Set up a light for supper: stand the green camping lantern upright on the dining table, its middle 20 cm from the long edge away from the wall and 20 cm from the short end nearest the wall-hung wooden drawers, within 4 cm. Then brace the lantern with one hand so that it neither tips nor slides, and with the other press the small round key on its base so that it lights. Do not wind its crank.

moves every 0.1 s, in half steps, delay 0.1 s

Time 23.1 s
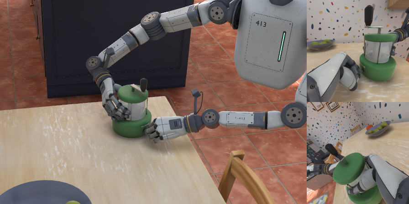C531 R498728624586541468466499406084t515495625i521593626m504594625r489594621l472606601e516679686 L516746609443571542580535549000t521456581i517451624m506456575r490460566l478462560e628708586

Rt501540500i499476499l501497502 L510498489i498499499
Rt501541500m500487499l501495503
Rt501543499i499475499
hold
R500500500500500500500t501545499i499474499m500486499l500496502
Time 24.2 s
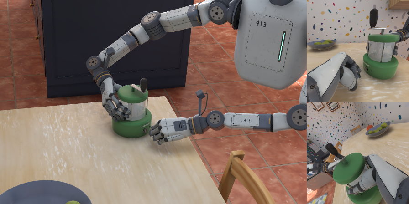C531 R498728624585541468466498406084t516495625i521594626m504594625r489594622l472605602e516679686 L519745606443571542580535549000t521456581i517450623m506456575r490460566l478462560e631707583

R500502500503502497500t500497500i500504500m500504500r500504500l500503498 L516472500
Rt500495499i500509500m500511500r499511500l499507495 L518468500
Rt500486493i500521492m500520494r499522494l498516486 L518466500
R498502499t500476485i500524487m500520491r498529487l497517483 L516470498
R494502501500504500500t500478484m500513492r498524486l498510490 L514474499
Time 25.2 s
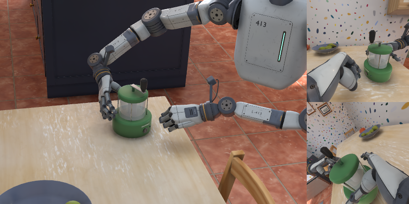C531 R493728627580541456452500412096t514468611i521623613m504624614r488626609l471620589e517677689 L527731606443571542580535549000t521456581i517450623m506456575r490460566l478462560e637704575

R477486533500528500500
R483484531500524500500
R487486530500522500500
R490486527501520498500
R493488522501516498500
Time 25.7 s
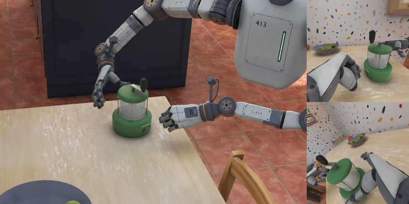C531 R487723635566541437431499427096t515469612i521623613m504624614r488625610l471620589e518665698 L527731605443571542580535549000t521456581i517450623m506456575r490460566l478462560e637704574

R495488522500514500500
R497488521500512500500e534504537
R497488519500510500500e536518536
R496492509
R499498502500502500500
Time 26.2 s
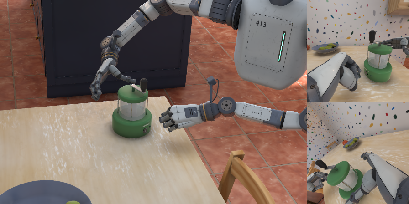C531 R485720640559541430423500436096t515469612i521623613m504624613r488625610l471620589e524663706 L527731606443571542580535549000t521456581i517450623m506456575r490460566l478462560e637704574

hold
hold
hold
hold
hold
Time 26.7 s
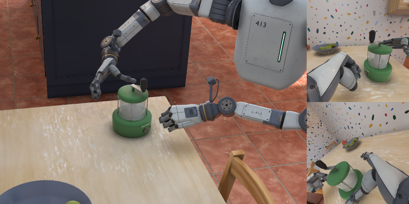C531 R485720639558541430423500436096t515469612i521623613m504624614r488625610l471620589e525663707 L526731605443571542580535549000t521456581i517450623m506456575r490460566l478462560e637704574

hold
hold
hold
hold
hold
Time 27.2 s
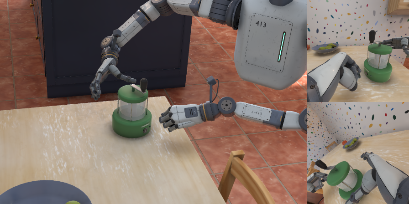C531 R485720640558541430423500436096t515469612i521623613m504624613r488625610l471620589e525663707 L527731605443571542580535549000t521456581i517450623m506456575r490460566l478462560e637704574

done
